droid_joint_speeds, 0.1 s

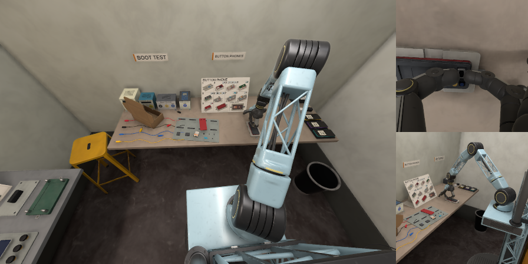R joints 24 47 -3 96 5 35 -28, 701 -312 825, 3 0 -100, 100 -3 3, 5, tips 0 -16 158, 30 110 168, 0 13 161, -30 111 168. Torso joints 495. Camera 15 196 1639, 61 -6 -79, -9 -100 0

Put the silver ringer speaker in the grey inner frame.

[0.00, 0.01, 0.00, 0.00, 0.00, 0.00, 0.00, 0.97, 0.000, -0.015, 0.005, 0.000, 0.000, 0.000, 0.000, 0.020, 0.010, 0.000, -0.025, 0.017, 0.000]
